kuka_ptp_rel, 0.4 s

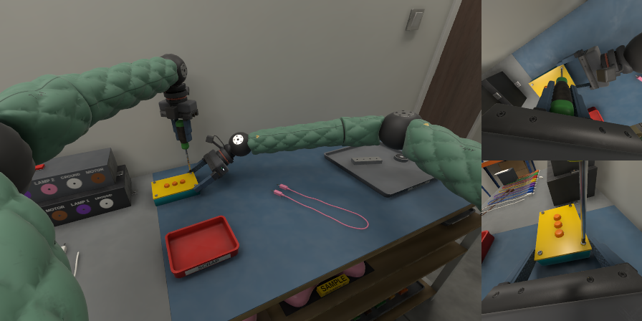R joints 92 35 -99 86 -38 34 -60, 912 23 32, 14 87 -47, 99 -16 0, 100. L joints 111 16 -105 65 112 -90 -6, 952 21 184, 0 0 -100, -79 -61 0, 29. Torso joints 456. Base. Camera 267 210 487, 74 -44 -51, -53 -85 -4

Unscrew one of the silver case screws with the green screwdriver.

R: GRIP(87.6)
L: PTP_REL {A1 2.38, A2 -0.70, A3 -4.63, A4 -0.03, A5 4.19, A6 2.31, A7 46.56}
L: GRIP(10.5)
